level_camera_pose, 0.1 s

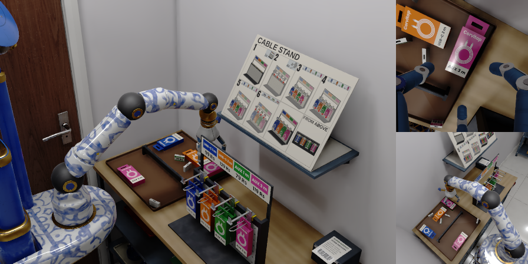R 45 1152 1635, 1 100 8, 52 6 -85, 96, tips 0 -56 147, 48 28 147, -49 28 147. Base. Camera 1290, 0 54 84, 100 0 0
R511788659501600508552506415096t500500500i500500500m500500500 B500500500

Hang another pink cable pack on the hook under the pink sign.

R516799661501600501559500419096
